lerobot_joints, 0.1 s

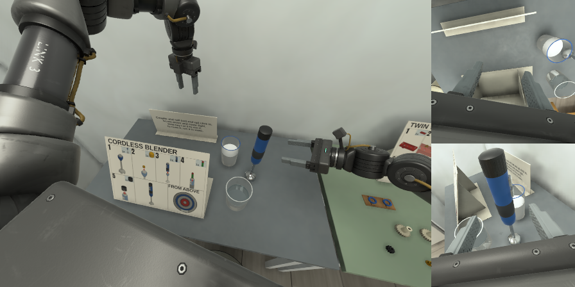R joints 65 46 -79 104 -26 17 -118, 536 -81 277, 12 93 -35, 99 -13 0, 80. L joints 121 25 -135 69 -71 37 -62, 626 351 373, 0 0 -100, -20 -98 0, 64. Torso joints 916. Base. Head 22 50. Camera 122 29 728, 59 24 -77, 37 -93 0
{"right_j1.pos": 65.0, "right_j2.pos": 46.3, "right_j3.pos": -78.8, "right_j4.pos": 104.0, "right_j5.pos": -26.3, "right_j6.pos": 17.0, "right_j7.pos": -117.9, "right_grip.pos": 73, "left_j1.pos": 121.2, "left_j2.pos": 25.1, "left_j3.pos": -135.1, "left_j4.pos": 69.4, "left_j5.pos": -71.2, "left_j6.pos": 36.6, "left_j7.pos": -62.1, "left_grip.pos": 58, "t1.pos": 916.2, "forward.pos": 0.0, "left.pos": 0.0, "turn_left.pos": 0.0, "pan.pos": 21.9, "tilt.pos": 50.1}

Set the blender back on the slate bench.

{"done": true}
